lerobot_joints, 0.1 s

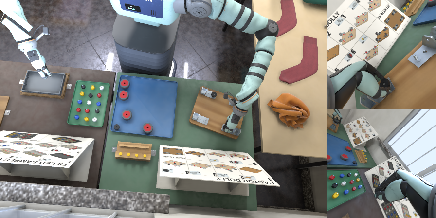R joints 47 104 -43 124 105 -35 13, 469 -299 219, 14 10 -98, 81 57 17, 0, tips 12 34 104, 18 42 105, 4 41 105. L joints 1 81 -10 98 84 -43 20, 451 498 38, -1 -1 -100, -100 7 1, 11, tips 13 -23 105, 13 -57 105, 6 -36 62. Torso joints 209. Base. Camera 794 206 1065, -33 -2 -94, -22 97 6
{"right_j1.pos": 47.4, "right_j2.pos": 103.5, "right_j3.pos": -42.6, "right_j4.pos": 123.5, "right_j5.pos": 104.6, "right_j6.pos": -35.4, "right_j7.pos": 13.0, "right_grip.pos": 0, "right_thumb_x.pos": 12.4, "right_thumb_y.pos": 33.9, "right_thumb_z.pos": 104.4, "right_index_x.pos": 17.8, "right_index_y.pos": 41.8, "right_index_z.pos": 105.4, "right_middle_x.pos": 3.5, "right_middle_y.pos": 41.0, "right_middle_z.pos": 104.9, "left_j1.pos": 1.2, "left_j2.pos": 80.7, "left_j3.pos": -9.6, "left_j4.pos": 97.6, "left_j5.pos": 83.9, "left_j6.pos": -43.3, "left_j7.pos": 20.5, "left_grip.pos": 14, "left_thumb_x.pos": 12.6, "left_thumb_y.pos": -22.7, "left_thumb_z.pos": 104.7, "left_index_x.pos": 12.8, "left_index_y.pos": -56.8, "left_index_z.pos": 105.3, "left_middle_x.pos": 5.5, "left_middle_y.pos": -36.4, "left_middle_z.pos": 61.7, "t1.pos": 209.1, "forward.pos": 0.0, "left.pos": 0.0, "turn_left.pos": 0.0}

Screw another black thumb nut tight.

{"right_j1.pos": 47.4, "right_j2.pos": 103.4, "right_j3.pos": -42.6, "right_j4.pos": 123.5, "right_j5.pos": 104.5, "right_j6.pos": -35.4, "right_j7.pos": 13.1, "right_grip.pos": 0, "right_thumb_x.pos": 12.8, "right_thumb_y.pos": 37.7, "right_thumb_z.pos": 103.2, "right_index_x.pos": 17.5, "right_index_y.pos": 39.2, "right_index_z.pos": 104.8, "right_middle_x.pos": 3.6, "right_middle_y.pos": 40.4, "right_middle_z.pos": 104.6, "left_j1.pos": 5.5, "left_j2.pos": 76.0, "left_j3.pos": -6.8, "left_j4.pos": 87.0, "left_j5.pos": 112.8, "left_j6.pos": -54.8, "left_j7.pos": -23.6, "left_grip.pos": 0, "left_thumb_x.pos": 13.1, "left_thumb_y.pos": -30.1, "left_thumb_z.pos": 102.9, "left_index_x.pos": 13.8, "left_index_y.pos": -49.8, "left_index_z.pos": 103.3, "left_middle_x.pos": 5.5, "left_middle_y.pos": -35.9, "left_middle_z.pos": 60.1, "t1.pos": 209.0, "forward.pos": 0.0, "left.pos": 0.0, "turn_left.pos": 0.0}
